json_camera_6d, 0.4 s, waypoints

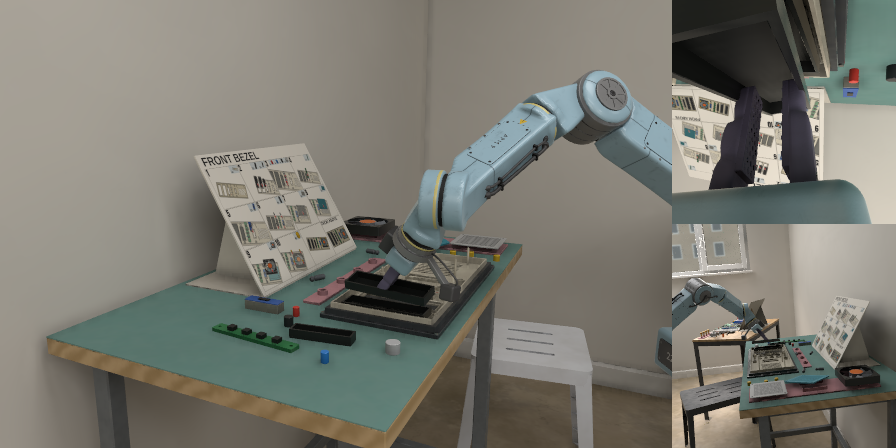R 84 98 909, -38 68 62, -54 38 -75, 16. Base. Camera 352, 0 -98 -21
{"arm": {"position": [0.084, 0.098, 0.909], "rotation": [0.749, 0.623, -0.226, -0.542, 0.380, -0.750], "gripper": 0.016}, "base": [0.000, 0.000, 0.000]}

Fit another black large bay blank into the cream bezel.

{"arm": {"position": [0.110, 0.098, 0.968], "rotation": [0.736, 0.626, -0.257, -0.464, 0.190, -0.865], "gripper": 0.019}, "base": [0.000, 0.000, 0.000]}
